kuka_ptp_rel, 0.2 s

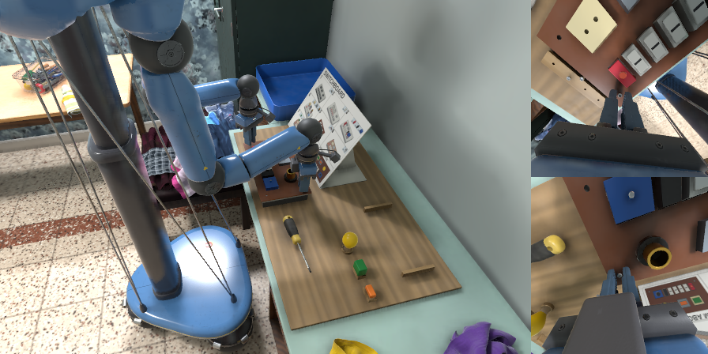R joints -14 1 102 0 -103 -158, 428 -126 866, 0 0 -100, 14 99 0, 13. L joints -18 -18 122 0 -104 143, 307 141 879, 0 0 -100, -82 -57 0, 12. Torso joints 753. Base. Camera 111 -872 1681, 18 70 -69, 97 -24 0

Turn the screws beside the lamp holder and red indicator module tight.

R: PTP_REL {A1 -0.03, A2 0.05, A3 0.08, A4 -0.04, A5 -0.20, A6 -5.53}
L: PTP_REL {A1 0.14, A2 -0.35, A3 -1.35, A4 0.20, A5 1.76, A6 7.16}
